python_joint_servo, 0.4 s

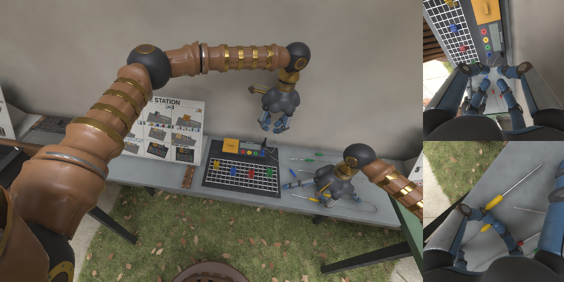R joints 80 63 -104 118 60 -92 42, 528 -383 0, 0 0 -100, 100 -3 0, 1, tips 0 -10 162, 146 0 158, 0 11 162, -143 0 160. L joints 6 91 -93 79 92 -87 -74, 693 -140 213, -1 0 -100, 84 54 -1, 29, tips 0 25 179, 24 0 179, 0 -24 179, -25 0 179. Torso joints 389. Base. Camera 113 10 769, 63 11 -77, 17 -99 0
right.servo_j([1.398, 1.101, -1.810, 2.060, 1.044, -1.599, 0.739])
right.gripper.move(0.001)
right.move_thumb(0.000, -0.010, 0.162)
right.move_index(0.146, 0.000, 0.158)
right.move_middle(0.000, 0.011, 0.162)
right.move_ring(-0.143, 0.000, 0.160)
left.servo_j([0.106, 1.596, -1.621, 1.383, 1.608, -1.522, -1.290])
left.gripper.move(0.029)
left.move_thumb(0.000, 0.025, 0.179)
left.move_index(0.024, 0.000, 0.179)
left.move_middle(0.000, -0.024, 0.179)
left.move_ring(-0.025, 0.000, 0.179)
torso.move(0.389)
base.move(0.000, 0.000, 0.000)

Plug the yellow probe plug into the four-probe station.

right.servo_j([1.399, 1.101, -1.810, 2.059, 1.043, -1.598, 0.739])
right.gripper.move(0.000)
right.move_thumb(0.000, -0.006, 0.160)
right.move_index(0.141, 0.000, 0.162)
right.move_middle(0.000, 0.004, 0.159)
right.move_ring(-0.141, 0.000, 0.161)
left.move_index(0.025, 0.000, 0.179)
